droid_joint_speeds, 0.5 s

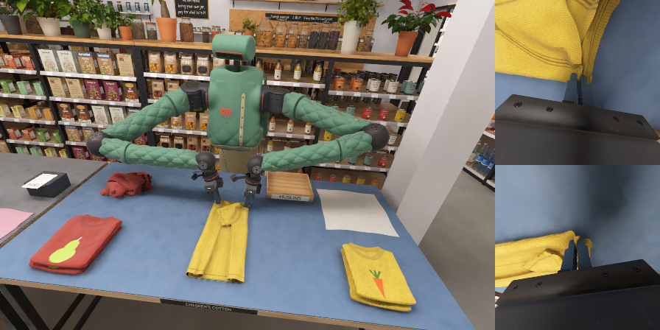R joints 69 40 -89 128 -113 75 -2, 549 -9 25, 4 26 -96, -100 0 -4, 4. L joints 87 50 -108 131 73 -67 -6, 553 123 24, 4 -16 -99, -100 0 -4, 5. Torso joints 646. Base. Camera 1408 174 711, -87 -6 -49, -9 99 5

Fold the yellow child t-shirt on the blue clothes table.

[0.08, 0.00, 0.09, -0.01, 0.21, 0.07, -0.03, 1.00, 0.12, 0.00, 0.04, -0.02, 0.24, -0.06, -0.08, 0.94, -0.005, 0.000, 0.000, 0.000]
